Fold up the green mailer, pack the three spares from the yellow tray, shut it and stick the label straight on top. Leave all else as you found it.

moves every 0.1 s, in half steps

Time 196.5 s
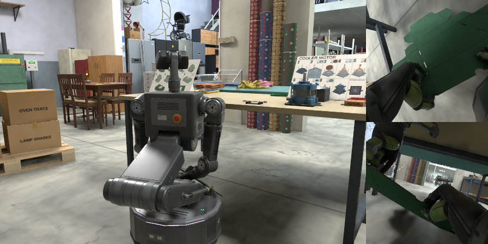C510 R509678717509562578556432548000t516538624i523550625m504551624r487550622l472550609e532626618 L475662734459581458481448417036t516486616i516413618m506455562r490457556l478458551e434620685

Rt504533483i497480490m501493496
Rm501494497l500499500
Rr502493497
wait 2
L502496502t500488496i501517497
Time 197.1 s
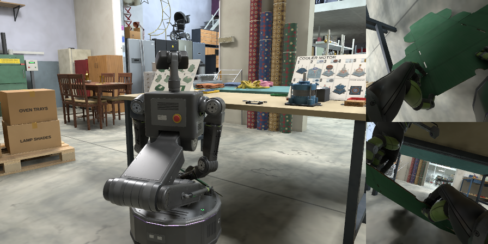C510 R509678717509562578555432548000t515538624i522550625m504551624r487550622l472549609e532626618 L475662734459581458481448417036t516486616i516413618m506455562r490457556l478458551e434620685

L504492504t500499500i500499500
L507488508t500502504i500498504
L507482508504500500500t500502505i500497504
L490470507516500495500i500498503m500500501
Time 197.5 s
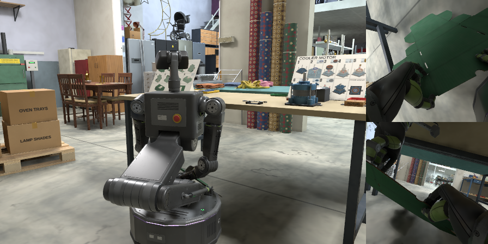C510 R509678717509562578555432548000t516538624i522550625m504551624r487549622l472549609e532626618 L476660735459581459481448417038t516487618i516411620m506455562r490457556l478458551e435620687

L472460504527500488500t500503501m500501505r500501502l500501501
L462458505531504482500t499504501i499501501m500502507r500502506l501502505
L460458507531508480500t499505501m500502507r500501505l500502504
L459458509527512480500t499504500m500500506r500501503l501502506
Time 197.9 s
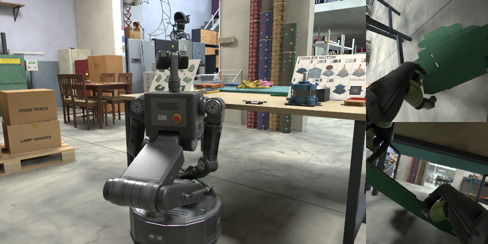C510 R509678717509562578556432548000t516538624i522550625m504551624r487549622l472549609e532626618 L469651738469593480473471408042t515492621i515411622m506457569r490459561l478460555e422620680

L459458511524516478500t499503500i500501500m500499504r500502503
L459458513524518476500m500499503r500502503l501500504
L459458515524518476500r500500502l500500502
L459458515522518476500t499501500r500500502
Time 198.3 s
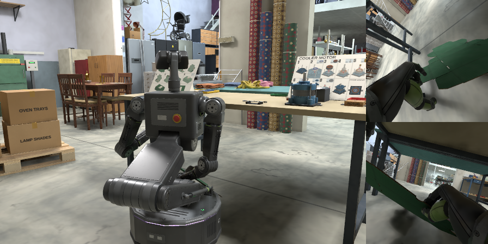C510 R509678717509562578555432548000t516538624i522550625m504551624r487549622l472549609e532626618 L460642742485599501459495409045t514494621i515412622m506456574r490461564l479461559e405617671

R502496500 L459458513522518476500
R512478501504500496500i497480490m500495498r502493496e520502500 L459460513524516474500r500499502
R522460502509502487500e534504499 L459460513524516474500
R528452504511502485500 L457460515524518476500
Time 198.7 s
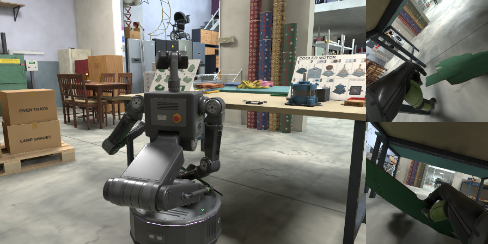C510 R511674717511560579554429546000t516538624i522550625m504551624r488549622l472549609e536626618 L452634745502598517450516415046t514495621i515412622m506456574r490460566l479461560e389608661

R528452504511502485500 L457462515524518476500
R528450504511500485500t503532484i497478489r500494497 L459462515524518476500
R528452504511500485500 L461464515522516476500
R522462502509502487500 L467470515519512481500
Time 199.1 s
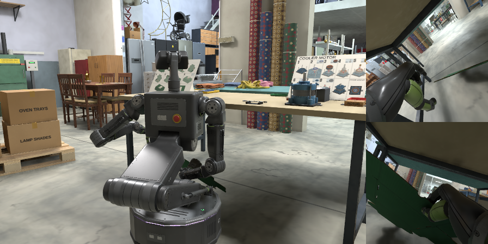C510 R518662718519551584544419539000t516540623i521552626m504551624r487548622l472549609e542626616 L442625749525590535444543430046t513495621i515412622m506456574r490459566l479461560e374593655

R516472503507502491500 L477478510513510485500
R514476503505500492500 L477482512509506487500e461428515
R514476503505500492500t503530485i498476488m501494497r502494497 L477484514509504489500e509514481
R518468503507502491500 L473476514515510485500e555592454
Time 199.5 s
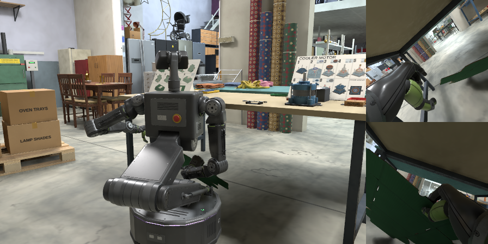C510 R521656719523545586538414535000t516540623i521552626m504551624r487548621l472549609e545626615 L437620752535584541445554437046t513495621i515412622m506456574r490459566l479461560e368584655

R524458502511502487500 L469466514522516478500
R528452504513500485500 L477470510519514483500
R528452504513500485500
R528452504513502485500
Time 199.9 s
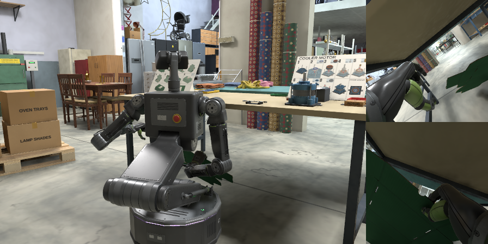C510 R526648719527537589530409529000t516540623i521552626m505551624r488548621l472549609e551626614 L432615754548574547447567448046t513495621i515412622m506456574r490459566l479461560e379599649

R530450504513502483500
R531450506513502483500
R529452506511502485500
R528452504511500485500
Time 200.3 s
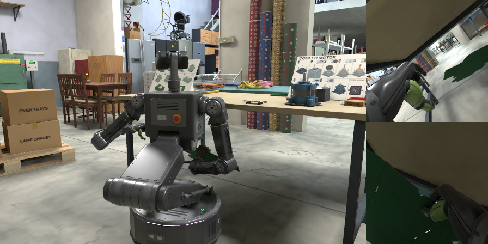C510 R534635720533525591518404520000t516540623i521552626m505551624r488548621l472549609e557624614 L432615754548574546447567448046t513495621i515412622m506456574r490459566l479461560e379599650

R528450504513500483500
R531450506513502483500
R530452504513502485500
R520466502509500489500t502530485i498475487r501495498
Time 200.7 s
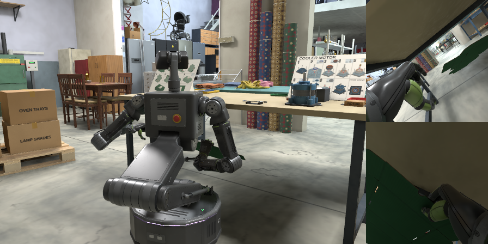C510 R539626721536514592507401513000t516540623i521552626m505551624r488548621l472549609e564623614 L433615754548574546447567448046t513495621i515412622m506456574r490459566l479461560e379599650

R510486501
hold
R500500500502500500500t501530485l501499500
hold
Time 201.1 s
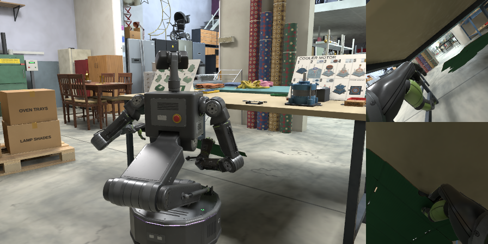C510 R541622721536511593504401510000t516539623i521552626m505551624r488548622l472549609e566622615 L433615754548574546447567448046t513495621i515412622m506456574r490459566l479461560e379599650

hold
hold
hold
L502496500
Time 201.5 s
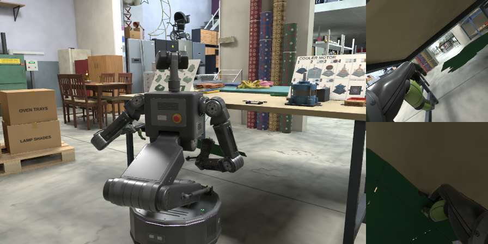C510 R541622721536510593504401510000t516539623i521552626m505550624r488548622l472549609e566622615 L433615754548574546447567448046t513495621i515412622m506456574r490459566l479461560e379599650

hold
L502498502
L502500502
Rt501529486l502498499
B499500500
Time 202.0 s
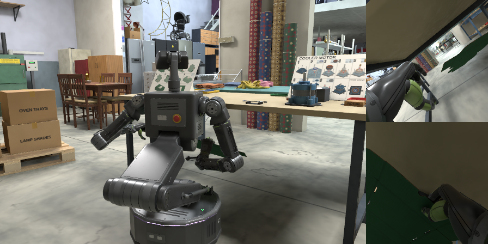C510 R541622721536511593504401510000t516539623i521552626m505550624r488548622l473549609e566622615 L433615754548574546447567448046t513495621i515412622m506456574r490459566l479461560e379599650

B492499502
B481497504
B469496506
R502496498 B459495508
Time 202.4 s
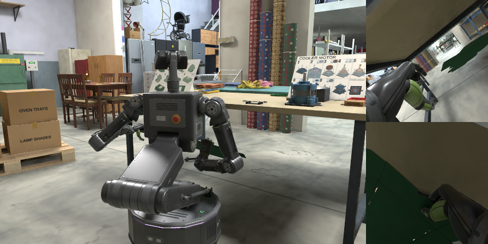C510 R538623715535511593504401510000t516539623i521552626m505550624r488547622l473548609e564622608 L430615746548574547447567448046t513495621i515412622m506456574r490459566l479461560e377599641

B451493510
B444492512
B439491513
Rl500499500 B436491514
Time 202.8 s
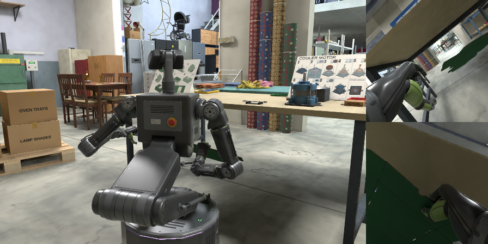C510 R530622693532511594503401510000t516539623i521552626m505550624r488547622l473548609e559622587 L420615721546574548449567446046t513495621i515412622m506456574r490459566l479461560e371599614

B436491513
B438492513
B442492512
B448493511
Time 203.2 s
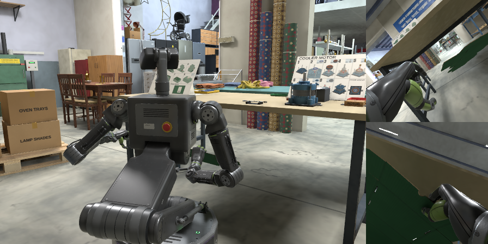C510 R521622668528510595503401510000t516539623i521552626m505550624r488547622l472548609e555622564 L410615691544574550451567444046t513495621i515412622m506456574r490459566l479461560e365599582

B456494509
B465495507
B476497505
B488499503
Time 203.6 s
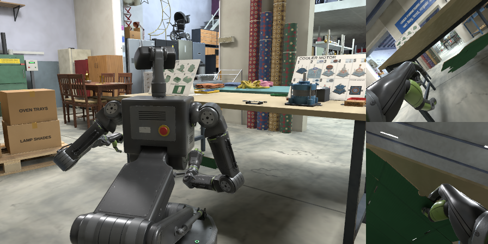C510 R517622653526510596503401510000t516539623i521552626m505550624r488547622l472548609e553622550 L405615674543574552453567443046t513495621i515412622m506456574r490459566l479461560e363599564

B497500504
Rt500529486l502499499 B499499510
B497499521
B494499532
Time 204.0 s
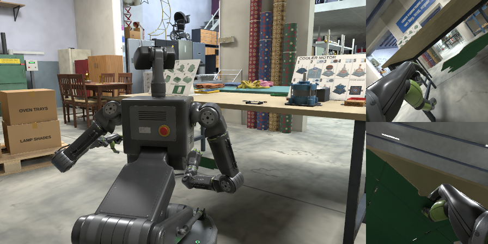C510 R513623653522511597502401510000t516539623i521552626m505550624r488547622l473548609e553622551 L401615670541574553454567441046t513495621i515412622m506456574r490459566l479461560e362599559

B491499542
B490499551
B489498559
B487497565
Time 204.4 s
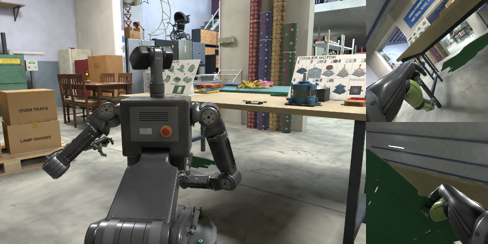C510 R497622654508511599501401510000t516539623i521552626m505550624r488547622l473548609e552622559 L384615654533574558464567435046t513495621i515412622m506456574r490459566l479461560e362599538

B486497571
B486497575
B485497578
B485497579
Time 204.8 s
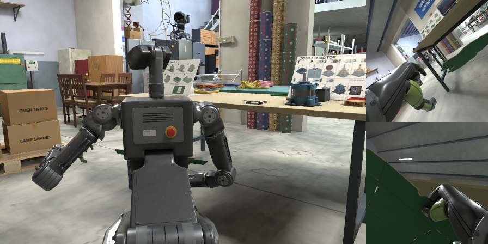C510 R474622650485511598498401510000t516539623i521552626m505550624r488547622l473548609e548622570 L363615625519574564479567429046t513495621i515412622m506456574r490459566l479461560e368599507

B485497578
Ri498475486l500499500 B485498576
B486498573
B487497569
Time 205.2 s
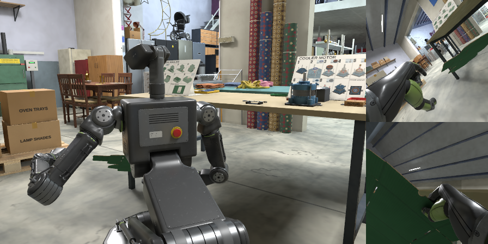C510 R450622641463510592496401510000t516539623i521551626m505550624r488547622l472548609e541622580 L349615591504574567497567426046t513495621i515412622m506456574r490459566l479461560e381599478

B488497562
B490498554
B491499546
Rt500528487l502499499 B493499537
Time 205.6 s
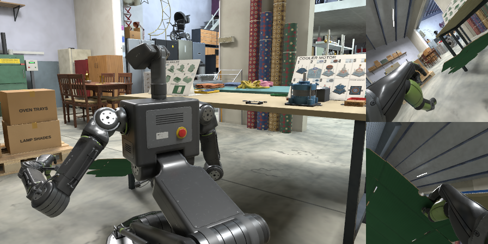C510 R435622632448511585494401509000t516539623i521551626m505550624r488547622l472548609e535622587 L344615565492574567509567426046t513495621i515412622m506456574r490459566l479461560e395599459

B495499527
B497500516
hold
hold
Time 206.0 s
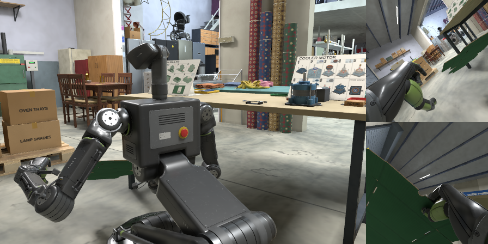C510 R431622628443510582494401508000t516539624i521551626m505550624r488547622l473548609e533622589 L343615556488574566513567427046t513495621i515412622m506456574r490459566l479461560e400599453

hold
hold
hold
hold
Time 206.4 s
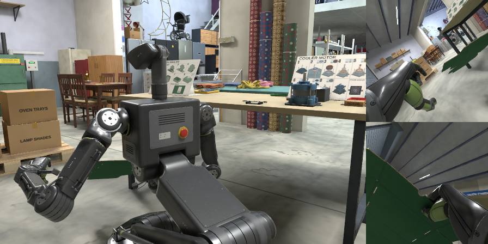C510 R431622628443510582494401508000t516539624i521551626m505550624r488547622l473548609e533622589 L343615556489574566513567427046t513495621i515412622m506456574r490459566l479461560e400599453

R500496502 L500494502
R500490502e500490500 L500488502e500490500
R500482502e500480500 L500482502e502482502
R500476500e500474500 L500476502e502476502
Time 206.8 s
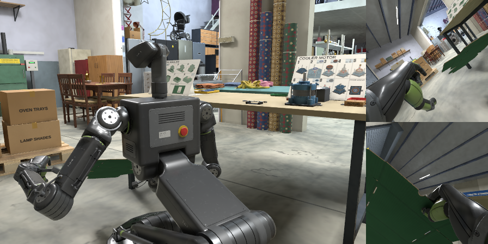C510 R431620628443511582494401508000t516539624i521551626m505550624r488547622l473548609e533620589 L343612557488574566513567427046t513495621i515412622m506456574r490459566l479461560e399596453

R500470500e500470500 L500470500e502470500
R500462502e500464500 L500462500e502464500
R500456502e500460500 L500456502e500458500
R500452502e502458502 L500452502e498456498
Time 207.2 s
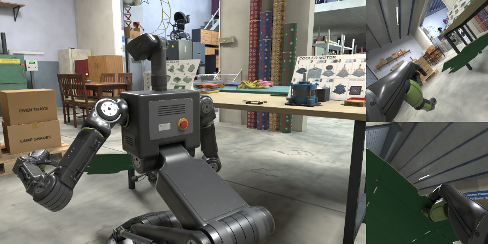C510 R431612628443510582494401508000t516539624i521551626m505550624r488547622l473548609e533612589 L343604556489574566513567427046t513495621i515412622m506456574r490459566l479461560e399589453

R500450502e502458502 L500448502e498454496
R500452502e502458502 L500452502e498456498
R500458502e500458500 L500458502e500460500
R500462500e500460500 L500460502e502462500
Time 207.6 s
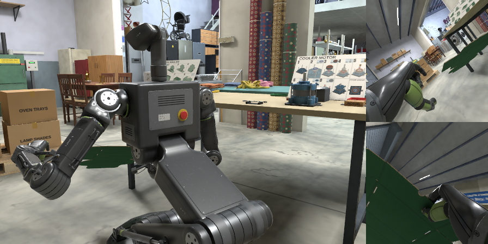C510 R431602628443511582494401508000t516539624i521551626m505550624r488547622l473548609e534603589 L343594557488574566513567427046t513495621i515412622m506456574r490459566l479461560e399579453

R500460500e500460500 L500460502e502462500
R500458502e500460500 L500458502e502460500
R500460502e500458500 L502460502e502460500
R500458502e500458500 L502458502e502460500
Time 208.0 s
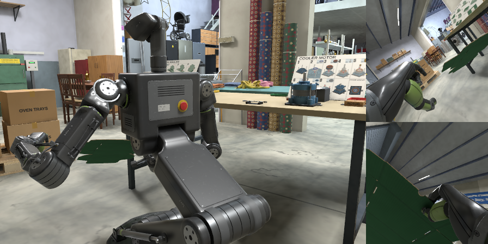C510 R431593628443511582494401509000t516539624i521551626m505550624r488547622l473548609e534594589 L343585557488574566513567427046t513495621i515412622m506456574r490459566l479461560e399570453

R500456502e500458500 L500456502e500458500
R502458502e500458500 L500458502e500458500
R502458502e500458502 L500456502e500458500
R500458502e500458502 L500458500e502460500
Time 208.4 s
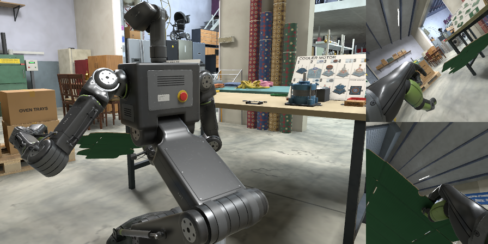C510 R431584628443511582494401509000t516539624i521551625m505550624r488547622l473548609e534585589 L343576557489574566513567427046t513495621i515412622m506456574r490459566l479461560e399561453

R500458502e498460500 L500460500e502460500
R500462500e498460500 L500462502e502462502
R500458500e500460500 L500456502e500460500
R500456502e500460500 L500456502e500458500
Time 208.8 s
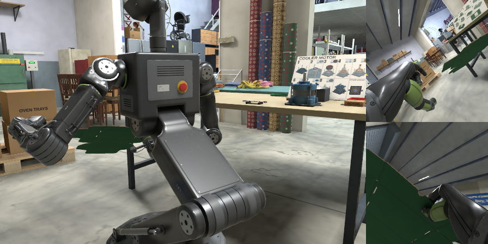C510 R431575628443511582494401508000t516539624i521551626m505550624r488547622l473548609e534576589 L343567556489574566513567427046t513495621i515412622m506456574r490459566l479461560e399552453

R500460502e500458500 L500458502e500458500
R500458502e500458502 L500458502e500458500
R500458502e500460502 L500458502e500460500
R500460502e500460500 L502460502e500462500
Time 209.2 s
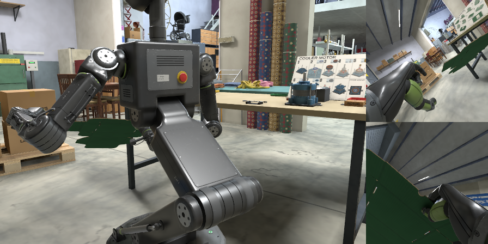C510 R431566628443511582494401508000t516539624i521551626m505550624r488547622l473548609e534567589 L343558556489574566513567427046t513495621i515412622m506456574r490459566l479461560e399543453

R500462502t499528487i497475486r501496498l500499499e498460500 L502462502e502462502
R500460502e500460500 L500458502e500460502
R500460502e500460500 L500458502e500460502
R500458502e500460500 L500458502e500460500
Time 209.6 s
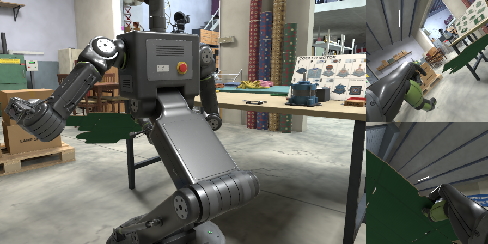C510 R431557628443511582494401509000t516539624i522551625m505550624r488548622l472549609e534558589 L343549556488574566513567427046t513495621i515412622m506456574r490459566l479461560e399534453

R500458502e500460500 L500460502e500460500
R502458502e500460500 L500458502e500460500
R502460502e500460500 L502460502e500460500
R500462502e498460502 L502460502e500462502
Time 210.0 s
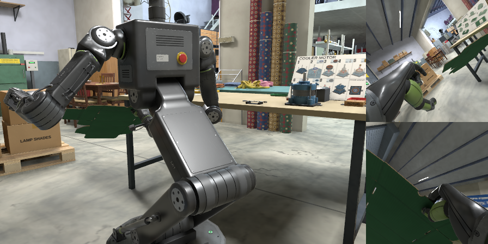C510 R431548628443511582494401509000t516539624i522551625m505550624r488548622l472549609e534550589 L343541556488574566513567427046t513495621i515412622m506456574r490459566l479461560e399525453

R500460502e498460502 L500460502e500462502
R500458502e500460500 L500458502e500460502
R500458502e500460500 L500458502e500460500
R500460500e500460500 L502458502e500460500
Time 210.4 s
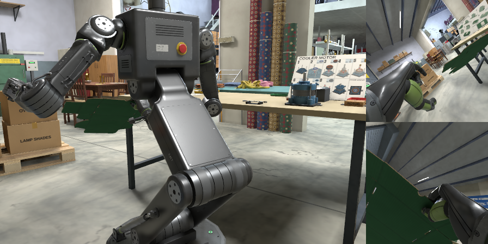C510 R431541628443511582494401509000t516539624i522551625m505550624r488548622l472549609e534541589 L343533556489574566513567427046t513495621i515412622m506456574r490459566l479461560e399516453

R502458500t499528487r500496498l502498500e500460500 L500458502e500460500
R502460502e500460500 L500460502e500460500
R500464502e498460500 L500464502e502464502
R500472502e496460500 L502470502e504468504
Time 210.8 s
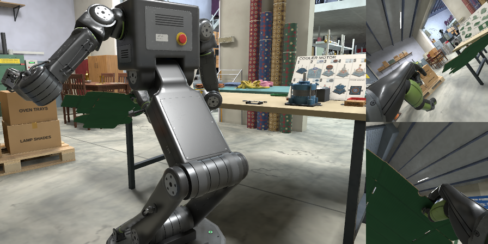C510 R431531628443511582494401509000t516539624i522551625m505550624r487548622l473549609e534532589 L343524556489574566513567427046t513495621i515412622m506456574r490459566l479461560e399508453

R500478502e496470500 L502478502e504476504
R502484502e498484500 L502486502e502486502
Re500494500 L502492502e500494500
hold
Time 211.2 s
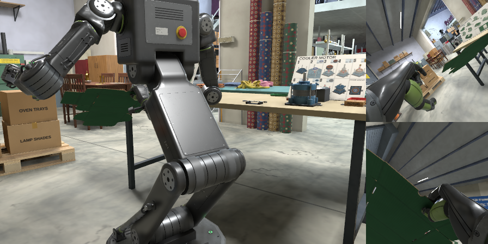C510 R431528628443511582494401509000t516539624i522551625m505550624r487548622l473549609e533528589 L343521557489574566513567427046t513495621i515412622m506456574r490459566l479461560e400504453

hold
R502466498502500502500 L496466504494496498500
R504436498504500504500 L491436509490494497500
R506426498504500504500 L489426511488494497500
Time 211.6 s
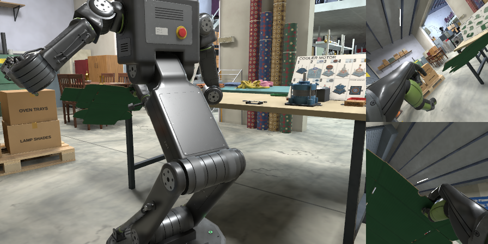C510 R431521628443509582495400507000t516539624i522551625m505550624r487548622l473549609e535527589 L342514557488577563516564425046t513495621i515412622m506456574r490459566l479461560e394497450

R508426497504500504500 L491428511488494497500
R506426496504500504500 L491428513488492497500
R506426496504500504500 L491428513488492497500e451420494
R506426496506500506500 L491426513488492497500
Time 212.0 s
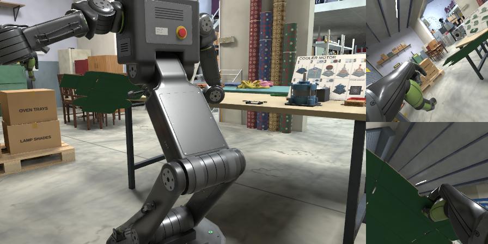C510 R432506627443506582496400505000t516539624i522551625m505550624r487548622l473549609e537526590 L339499559486583555521556420046t513495621i515412622m506456574r490459566l479461560e382479447

R506426498506500506500 L491426511486492497500
R506426498 L491428511486492497500
R506428496504500504500 L489428511488494497500
R506426496506500506500 L489428511488494497500
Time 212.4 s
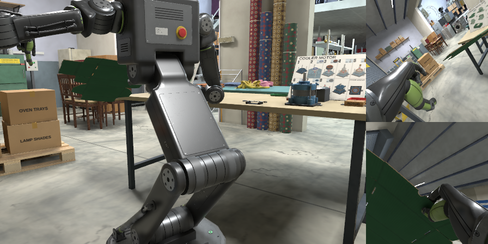C510 R433490626443503582498400502000t516539624i522551625m505550624r487548622l473549609e537527590 L336483561486588545527548416046t513495621i515412622m506456574r490459566l479461560e374470451

R506426496m499495497r501495498 L491432511488492497500
R508426497504500504500 L494456506
R508432497504498506500
R504458498504498504500i496475486m501497498r502495497
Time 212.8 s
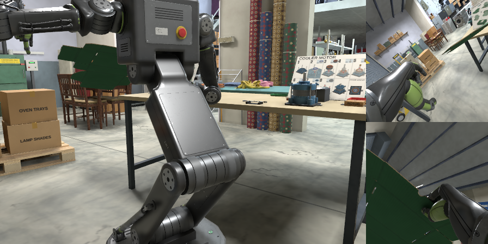C510 R434474625443499582501400499000t516539624i522551625m503550624r487547622l473549609e533527591 L334474562486590540531543415046t513495621i515412622m506456574r490459566l479461560e369465454

R502484498
R502496500
hold
Rm500496498r500496498l501498499
